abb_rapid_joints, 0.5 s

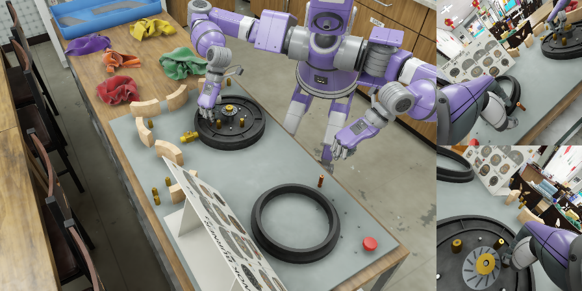R joints 69 99 -29 141 71 -68 60, 406 -302 69, -9 4 -99, 99 -12 -10, 0, tips 22 42 121, 15 59 127, 6 44 72, -10 40 66. L joints 135 67 -81 122 95 -67 12, 483 169 146, 0 0 -100, -70 71 0, 15, tips 15 -26 125, 16 -68 125, 7 -43 74, -10 -40 66. Torso joints 257. Base. Camera 1281 175 967, -61 -32 -73, -43 90 -4
T_ROB_R: MoveAbsJ [69.2,98.6,-29.4,141.2,71.5,-67.5,60.2], vmax, fine, tool0;
T_ROB_R: g_MoveTo 0.0;
T_ROB_R: Set_thumb [21.6,42.3,121.4];
T_ROB_R: Set_index [15.3,59.4,127.2];
T_ROB_R: Set_middle [6.0,43.6,72.5];
T_ROB_R: Set_ring [-10.1,40.3,66.1];
T_ROB_L: MoveAbsJ [135.4,67.1,-80.8,121.8,94.9,-66.6,11.8], vmax, fine, tool0;
T_ROB_L: g_MoveTo 15.0;
T_ROB_L: Set_thumb [15.1,-25.5,124.6];
T_ROB_L: Set_index [15.5,-67.9,125.0];
T_ROB_L: Set_middle [6.6,-43.2,73.7];
T_ROB_L: Set_ring [-9.9,-40.3,66.0];
Set_torso [257.4];
Set_base [0.0,0.0,0.0];

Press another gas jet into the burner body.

T_ROB_R: MoveAbsJ [69.2,99.2,-29.9,141.2,71.5,-67.1,60.0], vmax, fine, tool0;
T_ROB_R: g_MoveTo 26.1;
T_ROB_R: Set_thumb [11.5,20.0,124.8];
T_ROB_R: Set_index [13.3,69.4,127.2];
T_ROB_R: Set_middle [6.0,43.5,73.9];
T_ROB_R: Set_ring [-10.1,40.4,66.4];
T_ROB_L: g_MoveTo 15.1;
T_ROB_L: Set_thumb [15.1,-24.9,123.8];
T_ROB_L: Set_index [15.5,-67.6,124.9];
T_ROB_L: Set_middle [6.5,-43.7,73.8];
T_ROB_L: Set_ring [-9.9,-39.9,65.5];
Set_base [-0.1,-0.1,0.0];
